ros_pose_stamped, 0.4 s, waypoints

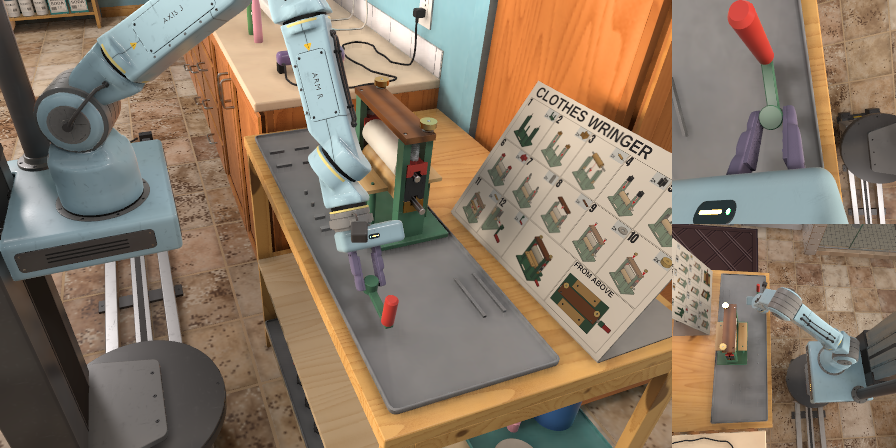R 440 -367 60, 0 -58 -81, -100 0 0, 23. Base. Camera 176 -967 644, 28 76 -58, 94 -34 1
pose: {position: {x: 0.4403, y: -0.3667, z: 0.0598}, orientation: {x: 0.674, y: -0.673, z: 0.217, w: 0.215}}
gripper: {position: 0.0231}
base: {forward: 0.0000, left: 0.0000, turn_left: 0.000}

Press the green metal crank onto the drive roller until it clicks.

pose: {position: {x: 0.4778, y: -0.3364, z: 0.0827}, orientation: {x: 0.704, y: -0.705, z: 0.061, w: 0.057}}
gripper: {position: 0.0134}
base: {forward: 0.0000, left: 0.0002, turn_left: 0.000}
